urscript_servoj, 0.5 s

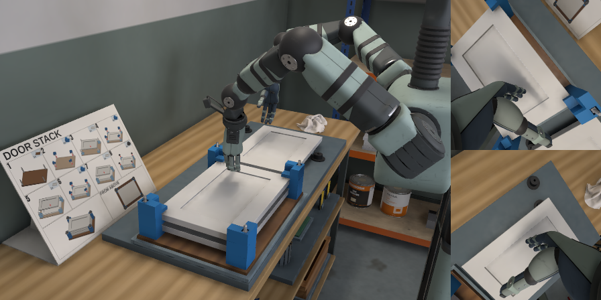R joints 132 44 27 76 57 -45 36, 524 -364 180, 10 76 -64, -7 -64 -77, 81, tips 12 -10 103, 18 89 104, 4 90 105, -11 90 102. L joints 130 2 38 90 22 -38 104, 519 -22 175, 7 -76 -64, 7 -64 76, 81, tips 13 10 103, 18 -89 104, 3 -90 105, -11 -90 102. Torso joints 705. Base. Camera 166 1139 716, 28 -87 -41, -95 -32 3
servoj([2.2956, 0.7730, 0.4747, 1.3210, 0.9905, -0.7920, 0.6280]) # right
rq_move(0) # right
set_thumb([0.012, -0.010, 0.103]) # right
set_index([0.018, 0.089, 0.104]) # right
set_middle([0.004, 0.090, 0.105]) # right
set_ring([-0.011, 0.090, 0.102]) # right
servoj([2.2713, 0.0274, 0.6550, 1.5660, 0.3893, -0.6715, 1.8185]) # left
rq_move(0) # left
set_thumb([0.013, 0.010, 0.103]) # left
set_index([0.018, -0.089, 0.104]) # left
set_middle([0.003, -0.090, 0.105]) # left
set_ring([-0.011, -0.090, 0.102]) # left
set_torso([0.705])
set_base([0.000, 0.000, 0.0000])

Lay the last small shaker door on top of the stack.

servoj([2.2985, 0.7680, 0.4821, 1.3309, 0.9934, -0.7852, 0.6396]) # right
set_ring([-0.011, 0.090, 0.103]) # right
servoj([2.2717, 0.0393, 0.6495, 1.5719, 0.3855, -0.6703, 1.8112]) # left
set_thumb([0.013, 0.010, 0.104]) # left
set_index([0.017, -0.089, 0.105]) # left
set_base([-0.018, -0.097, -0.1079])
